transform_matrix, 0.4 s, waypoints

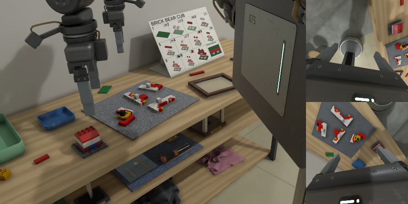R 434 -461 306, 0 0 -100, 0 100 0, 110. L 484 -21 331, 0 0 -100, 0 -100 0, 110. Base. Camera 381 533 594, -4 -88 -47, -99 9 -8
right matrix: -1.000 0.000 -0.001 0.434 0.000 1.000 0.000 -0.461 0.001 0.000 -1.000 0.306; gripper: 0.110
left matrix: 1.000 0.001 0.000 0.484 0.001 -1.000 0.000 -0.021 0.000 0.000 -1.000 0.331; gripper: 0.110
base: 0.000 0.000 0.000

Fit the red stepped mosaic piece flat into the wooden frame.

right matrix: -1.000 0.000 0.000 0.433 0.000 1.000 0.000 -0.461 0.000 0.000 -1.000 0.305
left matrix: 1.000 0.001 -0.001 0.485 0.001 -1.000 0.001 -0.021 -0.001 -0.001 -1.000 0.331
base: -0.014 -0.001 0.132
